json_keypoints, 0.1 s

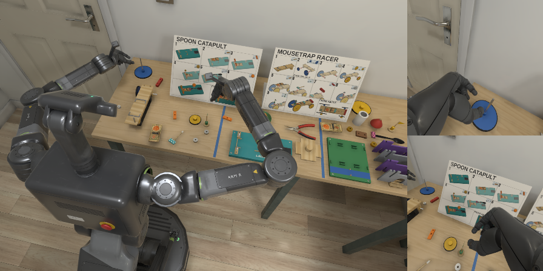R 516 -276 209, 0 41 -91, 100 0 0, 6, tips 14 32 125, 15 61 126, 7 43 75, -10 40 66, -22 39 59. L 758 201 116, 53 -52 -67, -70 -71 0, 17, tips 15 -24 125, 15 -69 125, 6 -44 75, -10 -40 66, -22 -39 59. Base. Camera -227 -367 1023, 55 9 -83, 20 -98 2
{"right": {"points": [515.5, -325.6, 318.3, 503.1, -276.3, 208.9, 528.7, -276.3, 209.0], "thumb": [14.3, 31.7, 124.9], "index": [15.4, 61.1, 125.6], "middle": [6.6, 43.5, 74.6], "ring": [-10.0, 39.7, 65.8], "little": [-21.7, 39.0, 59.4]}, "left": {"points": [694.9, 263.2, 196.1, 745.2, 187.4, 115.6, 771.3, 213.7, 115.7], "thumb": [14.6, -24.3, 124.6], "index": [14.9, -68.8, 125.1], "middle": [6.0, -43.9, 74.6], "ring": [-9.7, -40.3, 65.8], "little": [-21.6, -39.1, 59.3]}, "base": [0.0, 0.0, 0.000]}

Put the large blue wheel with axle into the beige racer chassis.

{"right": {"points": [516.0, -325.8, 317.9, 503.7, -276.5, 208.5, 529.0, -276.5, 208.5], "thumb": [14.2, 31.9, 124.9], "index": [15.3, 61.0, 125.5], "middle": [6.6, 43.4, 74.7], "ring": [-10.1, 39.7, 65.9], "little": [-21.5, 39.1, 59.3]}, "left": {"points": [707.3, 250.2, 165.6, 757.7, 174.5, 85.2, 783.6, 200.5, 85.3], "thumb": [14.8, -24.7, 123.7], "index": [14.6, -69.1, 125.0], "middle": [5.9, -43.7, 74.6], "ring": [-10.0, -40.1, 66.5], "little": [-20.7, -39.0, 60.0]}}
